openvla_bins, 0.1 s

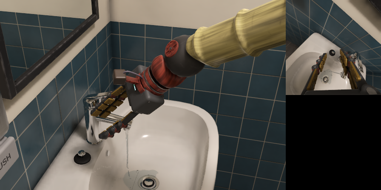R -93 66 827, -64 51 58, -22 -84 50, 49. Camera 1494, 0 -85 -53

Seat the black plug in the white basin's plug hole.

123 131 136 118 136 135 88
